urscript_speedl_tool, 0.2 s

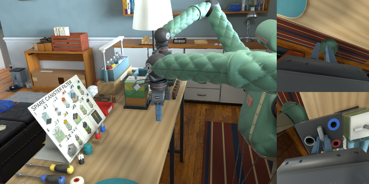R 117 482 1423, 0 100 0, -96 0 27, 12. L 55 486 890, 0 100 0, 15 0 99, 21. Base. Camera 717, -2 39 92, 100 5 0

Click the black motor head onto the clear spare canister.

speedl(in_tool([-0.009, 0.113, -0.177, 0.00, 0.00, 0.00]), a=5) # right
rq_move(255) # right
speedl(in_tool([0.000, 0.000, 0.000, 0.00, 0.00, 0.00]), a=5) # left
rq_move(207) # left
set_base([0.000, 0.000, 0.00])
